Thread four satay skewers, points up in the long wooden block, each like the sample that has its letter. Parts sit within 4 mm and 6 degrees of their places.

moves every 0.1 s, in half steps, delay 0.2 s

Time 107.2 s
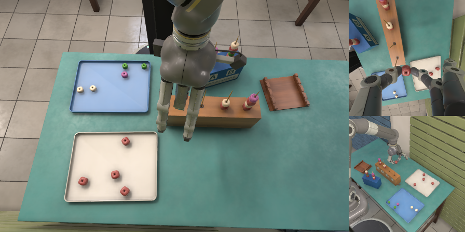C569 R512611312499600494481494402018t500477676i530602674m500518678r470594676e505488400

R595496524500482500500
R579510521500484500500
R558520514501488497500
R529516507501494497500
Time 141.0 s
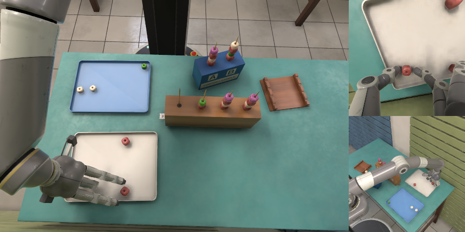C569 R430670265504600498596495474032t500471676i530621660m500526678r470624657e452557351

Rt500504500i500504496m500496500
Rt500504500m500497500
Rt500504500m500498500
Rt500501500m500498499
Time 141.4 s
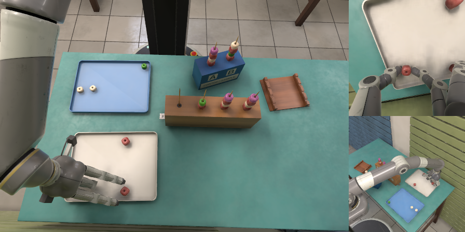C569 R430670265504600498597495474022t500475676i530620661m500521678r470624657e452557351

Rt500503499i500503498m500493498r500498503
Rt500506498i500498501m500488496r500494505
Rt500507497i500494505m500487495r500493506
R503498501t500508498i500492506r500492506
R505472502500502500500i500492506r500492506
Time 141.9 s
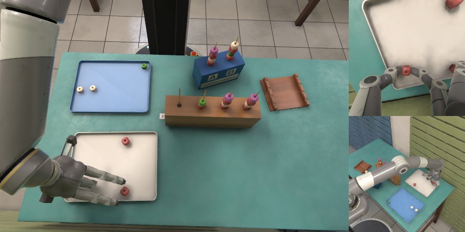C569 R430671265504600498597495474019t500476675i530619662m500518677r470621660e452557351

R512442508500508500500i500492506m500489496r500492506
R532424519500518500500t500508497i500492505r500492505e525416513
R553426532502526499500r500492505
R564430538502530499500i500497501r500492505
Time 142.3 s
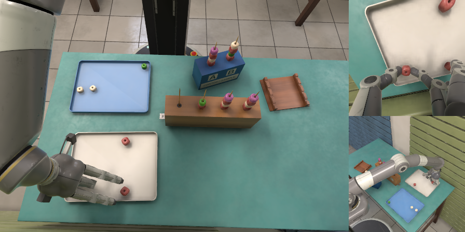C569 R433662266504600498595495470018t500476676i530610669m500518677r470612667e455545353

R568434541502532499500i500496502r500492505
R566436543502532499500i500494503r500492504
R571440544502532499500i500493504r500493503
R574442545502530499500
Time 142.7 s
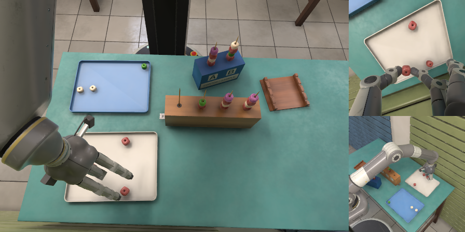C569 R447647274504600497585495448018t500477675i530604672m500518677r470602673e464524360

R574442545502530499500i500496502r500496502
R574444545502530499500
R574448545502530499500
R576450546502532499500
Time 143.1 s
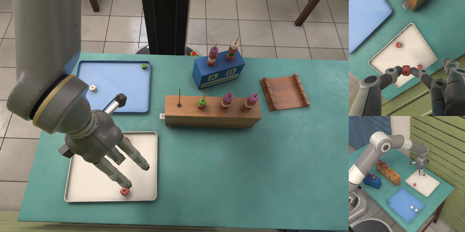C569 R463634285503600495571495429018t500477675i530597676m500518677r470595676e476508370

R576450546503532501500
R576452546503530501500
R579456547502530499500
R579458547502530499500
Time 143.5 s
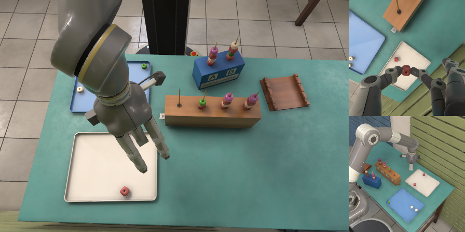C569 R480623295502600495551495414018t500477675i530596676m500518677r470594677e486497381

R580460549502530499500
R582464550502530499500
R584468549502530499500
R584476549502530499500
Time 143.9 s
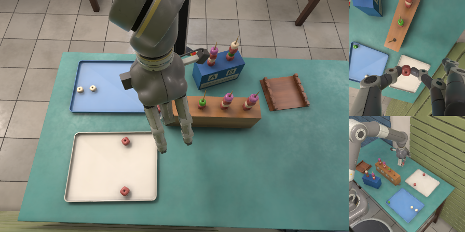C569 R497614306501600494529494405018t500477675i530596676m500518677r470594677e494489394

R582488550502530499500
R568504542502526499500
R550516531502520499500
R526514515
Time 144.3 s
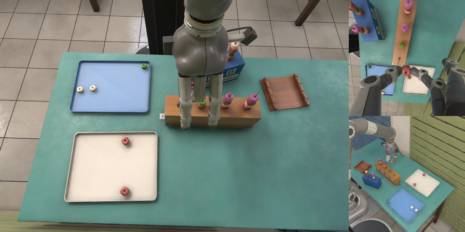C569 R516609317500600495506495400018t500477675i530596676m500518677r470594677e500486402

R508504503
hold
hold
R506516498
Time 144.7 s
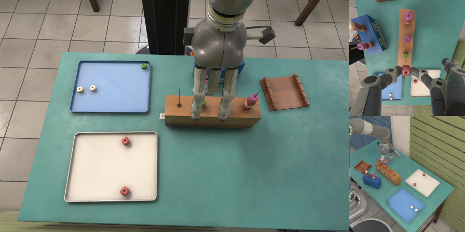C569 R521612320500600495500495400018t500477675i530596676m500518677r470594677e501486402

R511532495
R509536496
R504534498
R498532501
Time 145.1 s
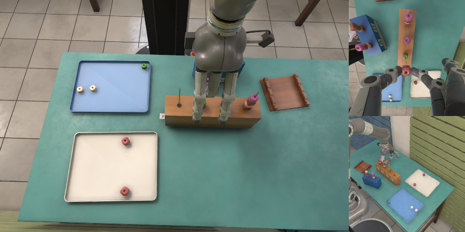C569 R522616319500600496500496400018t500477675i530596676m500518677r470594677e503488399

R498536501
R501548502
R501562502
R501560502e519520472
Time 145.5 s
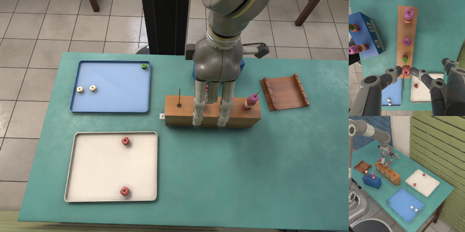C569 R522624319500600496500496400018t500477675i530596676m500518677r470594677e504491394

R501548502t500506498i500499500m500492497
R501526502t500502499m500497499
Rt500499500i500501500m500501500
Rt500498500i500501500m500502500
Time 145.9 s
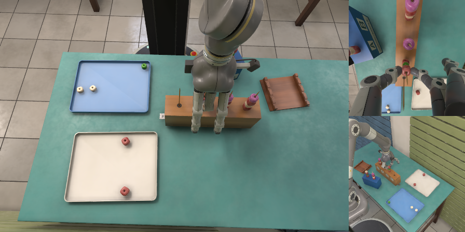C569 R523636320500600496500496400018t500477675i530596676m500518677r470594677e508495388

Rt500497500m500503500
Rt500497500
hold
Rt500499500i500512493m500503500r500514493
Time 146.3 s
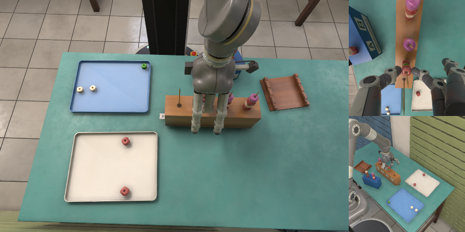C569 R523636320500600495500495400025t500473675i530597676m500522678r470594677e507495388

R498494501498502501500i500516490m500503500r500520489
R496468502500504500500t500499500i500516490m500503500r500520488
R491440504500506500500i500516489r500515489
R471424508500510500500i500512491r500512491
R450424515500514500500i500509492r500509493
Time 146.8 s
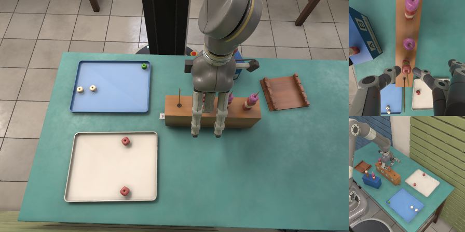C569 R522632320500600495498495400029t500472675i530612667m500525678r470614666e506492393

R428442520500516500500
R413466524502516499500i500503497
R407490527503514501500
R405508528503514501500
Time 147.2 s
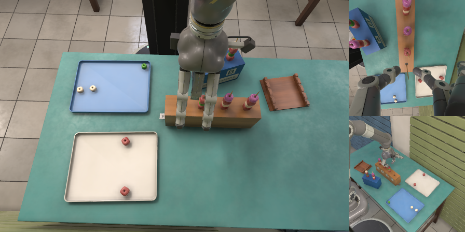C569 R509617323500600494488494401030t500472675i530623658m500525678r470624657e498485404

R407520527501516502500i500501500
R409528526500516500500
R411536525500516500500
R413542524501516502500
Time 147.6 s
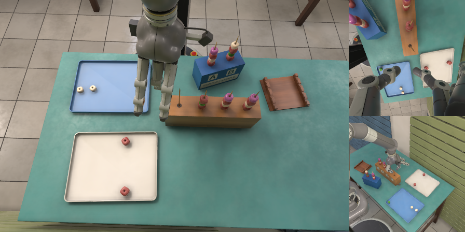C569 R488620329499600495476495403030t500472675i530625656m500525678r470624657e492484405

R413544526501516502500
R415546526500516500500
R417550525500514500500
R419554524500514500500
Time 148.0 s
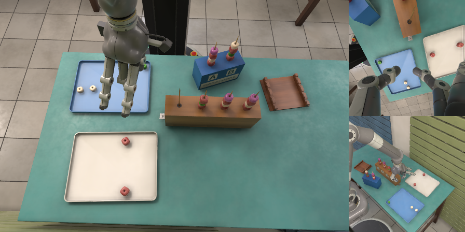C569 R469629335499600496464495407030t500472675i530625657m500525678r470624657e487486400

R421554523498516501500
R421556523499516503500
R423558522501516502500
R424560522500516500500
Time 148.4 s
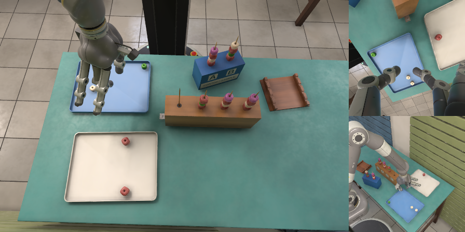C569 R451641340498600495453495412030t500472675i530625657m500525678r470624657e478491390

R424562522498514501500
R429562522498514501500
R443554518498512501500
R457542512499510503500
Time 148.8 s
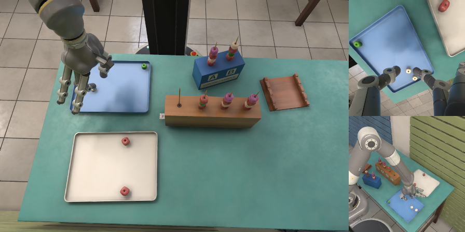C569 R433655345498600496443496418030t500472675i530625657m500525678r470624657e464500381

R479522507
R494506502
hold
hold
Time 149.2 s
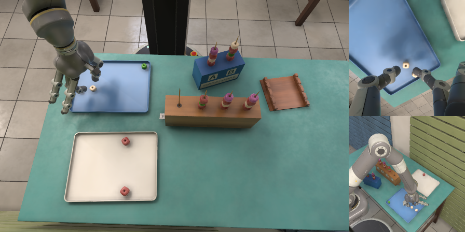C569 R426663347497600496439495421030t500472675i530625657m500525678r470624657e458504379

R500516500500502500500
R500532500
R500538500
R500532500
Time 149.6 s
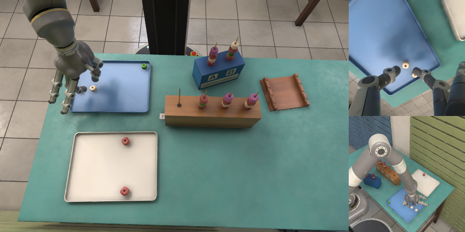C569 R426665347497600496438495422030t500472675i530625657m500525678r470624657e456507377

R501518502
hold
Rt500499501
Rt500502501m500497500
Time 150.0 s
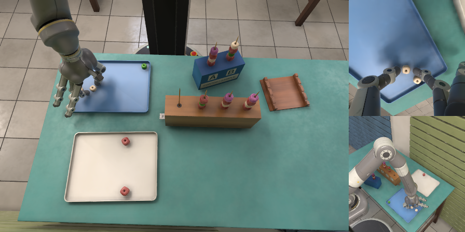C569 R426671347497600496438495422030t500472675i530625657m500525678r470624657e454510375

Rt500503501m500496501
Rt500504501
Rt500504500m500496500
Rt500505500m500495500
Rt500505500
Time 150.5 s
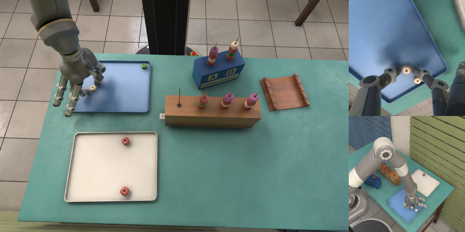C569 R426670347497600496438495422024t500474676i530625657m500522678r470624657e454509375

Rt500503499i500499501m500495498
Rt500506498i500496503m500491496r500497503
Rt500508497i500492507m500487495r500492507
Ri500492506r500491508
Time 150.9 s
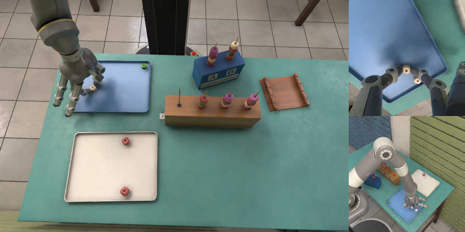C569 R426670347497600496438495422018t500477676i530624657m500518678r470624657e454510375

R502498499t500508497i500492506r500491507
R506470498500498500500i500492506r500491506
R515440496500494500500i500492505r500493505
R539422490500490500500i500492505r500492505
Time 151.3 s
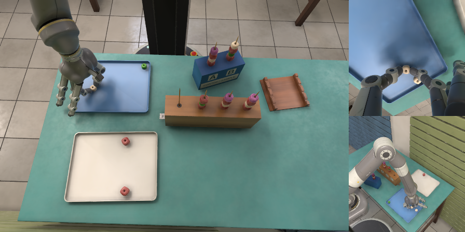C569 R426670347497600496438495422015t500478675i530614665m500517677r470614666e456508376

R560422483500486500500i500492505r500492505
R571426478500484500500i500492505r500494503
R577430476502484499500i500492504r500495503
R579434477502484499500
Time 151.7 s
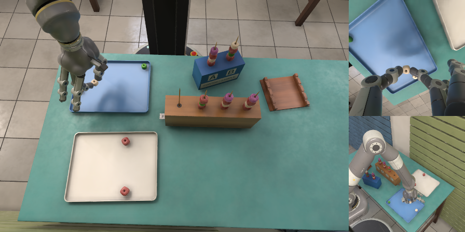C569 R436653344497600495445494416015t500478675i530605671m500517677r470605672e470496385

R583438475502482499500r500496502
R583440475502482499500i500496502r500498501
R583440475500484500500
R585442474500484500500r500498500
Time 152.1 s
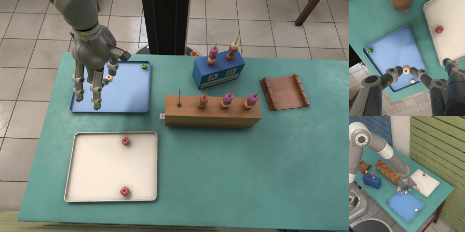C569 R454638339498600495457495410015t500478675i530598675m500517677r470600675e482488395

R587444476502484499500
R587448474502484499500
R588448471501482497500r500497501
R591452474501482497500
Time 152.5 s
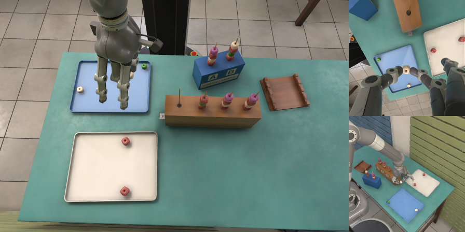C569 R473625334498600495468495405015t500478675i530595677m500517677r470597675e489484404

R593454473500484500500
R592458471500484500500
R594462471500484500500
R597472472502484499500
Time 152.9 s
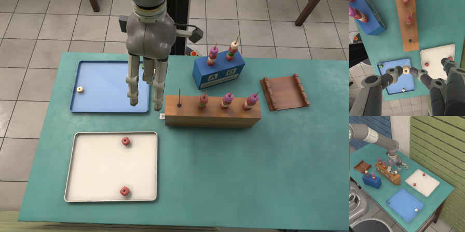C569 R494615328499600495481495402015t500478675i530595677m500517677r470595676e494483408

R597484472501484497500e534510483
R581502476499486498500
R560514483499488498500
R529512492
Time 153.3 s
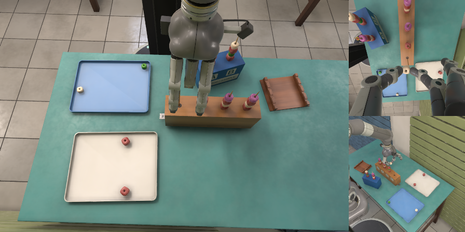C569 R515609321500600495493495400015t500478675i530595677m500517677r470595676e500485404

R507506497
R500500500
hold
hold
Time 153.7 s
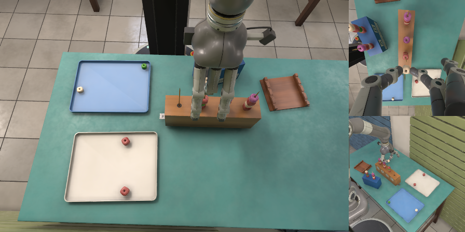C569 R521612320500600495497495400015t500478675i530595677m500517677r470595676e502486402

hold
R506518498
R509536496499502503500
R507540497
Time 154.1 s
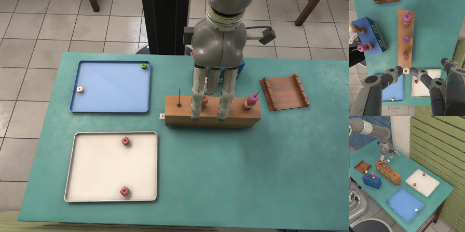C569 R521613320501600495497495400015t500478675i530595677m500517677r470595676e502487401

R504534498
R499536503
R499544503
R501548502
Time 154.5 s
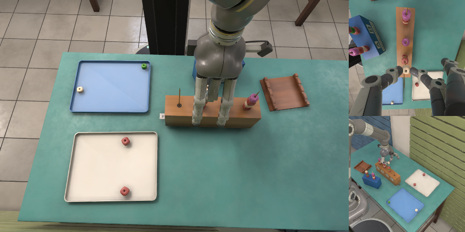C569 R522622319499600495496495400015t500478675i530595677m500517677r470595676e505490397

R499548503t500506498m500492498
R499528503t500502499m500497499
R498508501t500499500m500501500
Rt500498500m500502499
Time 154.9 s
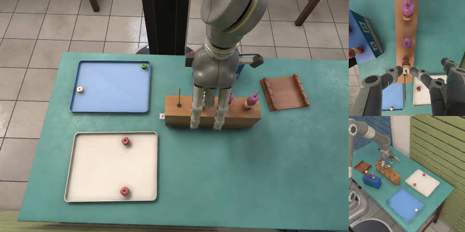C569 R522631320499600495496495400016t500478675i530595677m500517678r470595676e507493392

Rt500496500m500503499
R500500500t500497500
hold
Ri500515492m500503501r500514493
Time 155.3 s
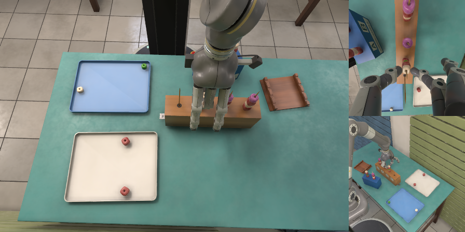C569 R522631320499600495496495400022t500475675i530595677m500520677r470595676e507493392

R498494501500502500500t500496500i500522487m500506501r500517491
R492468497500508500500i500522486m500506501r500520488
R482438493500516500500i500515489r500517488
R459428485500524500500i500510492r500513490
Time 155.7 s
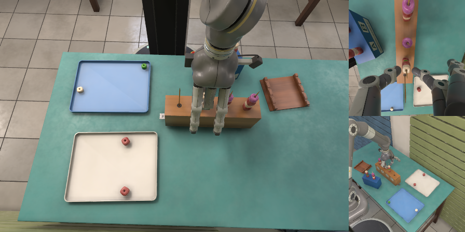C569 R521628319499600495493495400030t500472675i530614666m500525678r470610668e506491394

R433434476500530500500r500508493
R414458467502534499500i500504497m500501500r500504496
R402486464502534499500i500502498
R401512462501534502500r500502499
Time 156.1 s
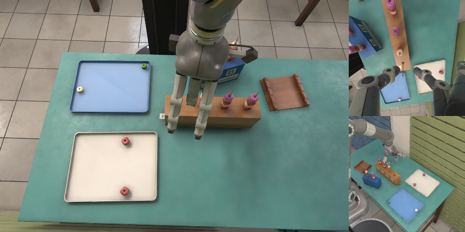C569 R508614315499600495471495404033t500471675i530624658m500527678r470623658e501488398

R404530463501534502500i500501499r500501500
R410546467500532500500i500504496
R413558470498532501500r500499501
R420566471498534501500i500503497
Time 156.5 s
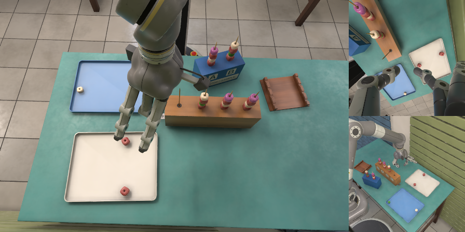C569 R487620306497600497448496415034t500471675i530622659m500527678r470625657e497493388

R430574474498534501500i500504497
R438584477498534501500
R444590481498534501500i500502498
R452594484498532501500
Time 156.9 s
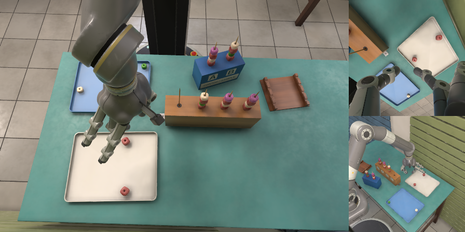C569 R470637300496600498427496432034t500470675i530624657m500527678r470625657e494504374

R461598486498532501500
R474590490498530501500
R483572492496524502500
R492540497496512502500
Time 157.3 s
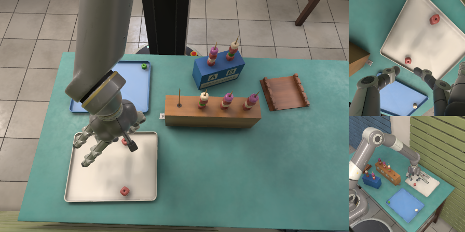C569 R461658297496600499412496452034t500470675i530625657m500527678r470625657e492518361

hold
hold
hold
hold
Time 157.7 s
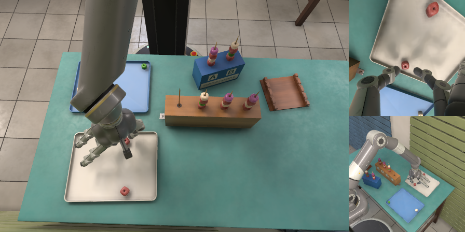C569 R460663297495600498410495457034t500470675i530625657m500527678r470625657e491521359

hold
R502516499499500498500
R502532499499502498500
R500538500
R500532500
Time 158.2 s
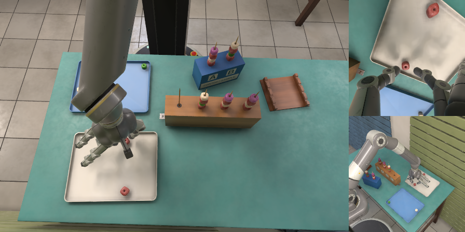C569 R461665297496600498410495457034t500470675i530625657m500527678r470625657e491523358

R501518502
R500504500
Rt500499501
Rt500502501m500496500
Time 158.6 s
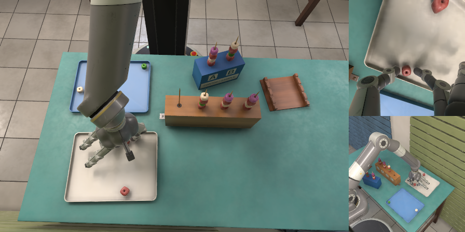C569 R461671297496600498410495457033t500471675i530625657m500527678r470625657e490526356

Rt500503501m500495500
Rt500504500m500495500
Rt500505500m500495500
Rt500505500m500496500
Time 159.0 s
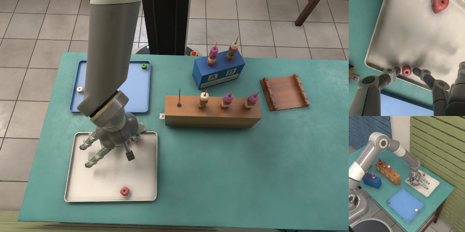C569 R461670297496600498410496457028t500472676i530625657m500523678r470625657e490526356

Rt500505500
Rt500501500
Rt500504499i500496503m500493498r500498502
Rt500506497i500493506m500488495r500494505
Rt500508497i500493506m500487495r500491508
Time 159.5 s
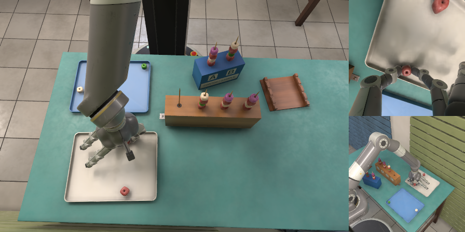C569 R461670297496600498410496457021t500476676i530624657m500520678r470624657e490526356

R498498501t500509497i500492506r500492507
R501470502500496500500t500508498i500492506r500492506
R508438503500490500500i500492506r500492506
R520416511500480500500i500492505m500488496r500494504
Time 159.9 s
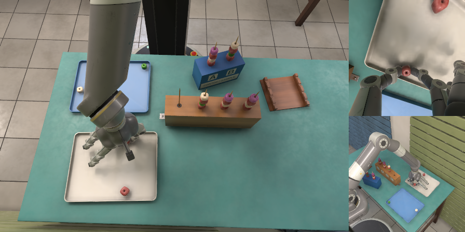C569 R461668297496600498410496456018t500477675i530614665m500518677r470614666e490524357

R535410520500470500500i500492505
R543408525500466500500i500492505
R547412528503466501500i500492505r500497502
R549414527503466501500i500493504r500496503
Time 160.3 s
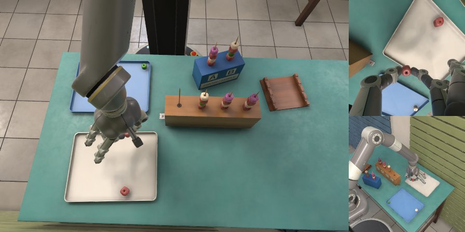C569 R467649300497600496421495439018t500477675i530605671m500518677r470608670e492509369

R551416528502466499500
R555418531502466499500r500499500
R557420532503466501500i500498501r500502498
R562422532503466501500
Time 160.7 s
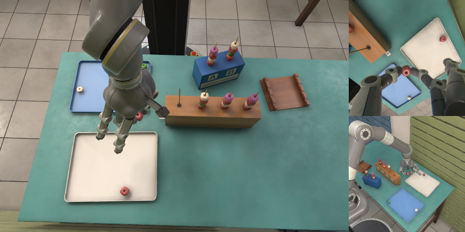C569 R479630307497600495439494421018t500477675i530599675m500518677r470605673e495496384

R565426535502466499500
R569432538502464499500
R569444540502466499500
R563478534503472501500
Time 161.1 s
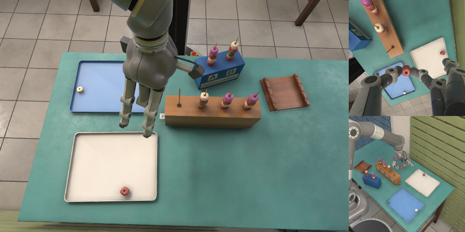C569 R493613315498600494463494407018t500477675i530597676m500518677r470601674e495487399

R548508525503478501500
R525512513504488498500
R506504504
hold
